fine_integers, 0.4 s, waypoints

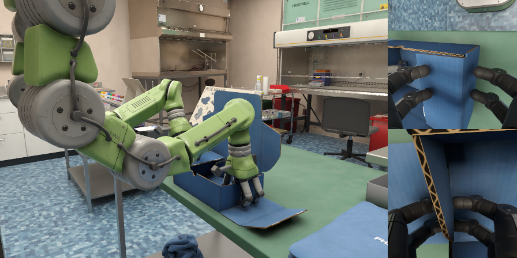R 509 -117 1, 9 0 -100, 1 100 0, 0, tips 18 -8 129, 18 7 129, -18 5 129, -18 -10 130. L 463 98 69, -1 -45 -89, 1 89 -45, 55, tips 19 34 134, 18 -37 135, -18 -36 134, -18 34 134. Base. Camera -12 -693 383, 52 83 -21, 84 -54 -1
50908,-11668,84,197,30475,-17,0,1824,-797,12919,1842,711,12883,-1842,531,12853,-1842,-953,12960,46345,9814,6899,-165,-30518,7289,5527,1863,3428,13358,1842,-3698,13450,-1842,-3584,13369,-1842,3433,13379,0,0,0

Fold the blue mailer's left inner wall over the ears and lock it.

50709,-11588,-693,222,30544,-5,0,1843,522,12021,1842,-1180,11588,-1842,-1265,11634,-1842,1213,11568,46194,9501,5939,-28,-30865,5610,5372,1863,3441,13354,1842,-3494,13451,-1842,-3364,13366,-1842,3488,13335,16,3,3
